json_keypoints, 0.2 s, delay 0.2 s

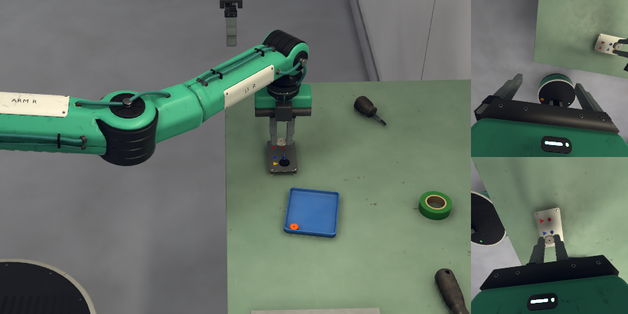R 747 15 912, 0 0 -100, 100 -1 0, 21. L 648 230 1052, 0 0 -100, 0 -100 0, 110. Camera 644 -1241 1935, 0 76 -65, 100 -2 -1
{"right": {"points": [746.9, 15.2, 1031.8, 726.6, 15.6, 911.8, 767.4, 15.3, 911.8]}, "left": {"points": [648.3, 230.2, 1171.7, 648.1, 165.2, 1051.7, 647.9, 295.2, 1051.6]}}

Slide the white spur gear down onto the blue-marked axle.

{"right": {"points": [751.2, 22.5, 1019.7, 742.3, 22.5, 899.6, 762.3, 22.6, 899.8]}, "left": {"points": [648.4, 229.9, 1171.7, 648.3, 164.9, 1051.7, 648.1, 294.9, 1051.8]}}
